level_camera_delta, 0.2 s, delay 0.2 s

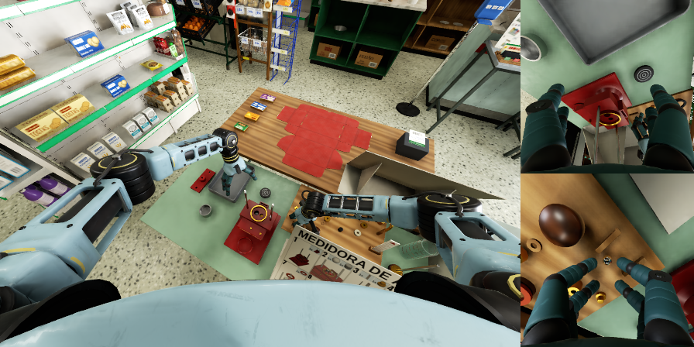R 181 770 254, -3 100 8, -95 0 -31, 25, tips 19 -21 131, 19 21 131, -19 19 131, -19 -19 131. L -88 642 373, 15 97 -22, 83 0 55, 112, tips 19 66 131, 19 -66 131, -19 -66 131, -19 66 131. Base. Camera 800, 0 84 55, 100 0 0

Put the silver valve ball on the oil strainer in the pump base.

R499480500500500500502t500499500i500501500m500501500r500499500 L500500500500500500500 B500500500
